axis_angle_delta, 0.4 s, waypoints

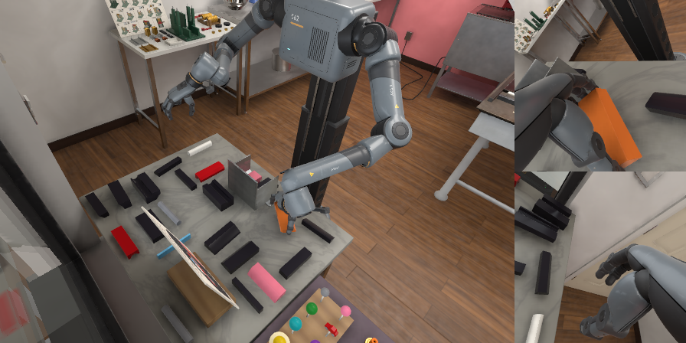R 512 -265 203, -3 -14 -99, 92 -39 3, 64, tips 17 7 124, 27 87 125, 6 87 124, -13 40 66. L 463 279 47, 5 -3 -100, 58 82 1, 96, tips 16 16 119, 30 -116 116, 6 -116 120, -18 -112 119. Base. Camera 996 636 854, -52 -50 -69, -73 68 6

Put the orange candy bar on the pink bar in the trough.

right position: 0.0 0.1 -0.1; rotation: 0.04 -0.12 0.99 0.9; gripper: 6.3; thumb: 0.0 0.0 0.0; index: 0.0 0.0 0.0; middle: 0.0 0.0 0.0; ring: 0.0 0.0 0.0
left position: -1.7 -0.9 0.4; rotation: 0.02 0.01 -1.00 17.6; thumb: 0.2 -2.0 0.4; index: -0.1 1.0 0.4; middle: 0.0 1.0 0.2; ring: 0.0 0.0 0.0
